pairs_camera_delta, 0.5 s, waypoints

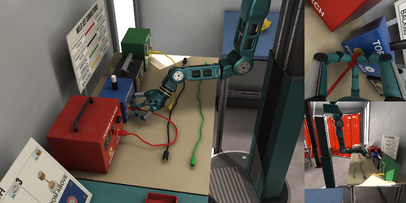R -79 29 1400, -80 33 50, -9 -89 44, 17, tips 0 -19 136, 11 6 135, -16 9 136. Base. Camera 943, -5 -78 -62

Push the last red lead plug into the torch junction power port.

position x=-7 y=-1 z=+0 grip=-15 thumb thumb_x=+0 thumb_y=+10 thumb_z=-7 index index_x=-4 index_y=-2 index_z=-2 middle middle_x=+14 middle_y=-11 middle_z=-13 | base forward=+0 left=+0 turn_left=+0.0
